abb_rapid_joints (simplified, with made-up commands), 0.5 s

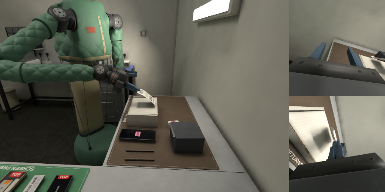R joints 40 58 -61 117 -152 28 127, 769 -195 978, 72 54 -43, 34 26 90, 0. L joints 3 3 -51 120 -83 -96 64, 557 10 991, 75 66 -10, 66 -75 5, 69. Torso joints 790. Base. Camera 1308 -763 1263, -60 70 -38, 76 65 0
T_ROB_R: MoveAbsJ [40.5,57.9,-61.4,116.9,-151.6,27.6,126.6], v10, fine, tool0;
T_ROB_R: g_MoveTo 0.0;
T_ROB_L: MoveAbsJ [3.1,2.6,-51.0,119.6,-82.9,-96.5,64.2], v10, fine, tool0;
T_ROB_L: g_MoveTo 69.5;
Set_torso [790.3];
Set_base [0.0,0.0,0.0];

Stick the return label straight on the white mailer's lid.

T_ROB_R: MoveAbsJ [34.6,56.2,-56.5,115.4,-151.2,26.4,122.5], v50, fine, tool0;
T_ROB_L: MoveAbsJ [3.0,2.6,-51.1,119.5,-82.9,-96.5,64.4], v10, fine, tool0;
Set_torso [791.7];
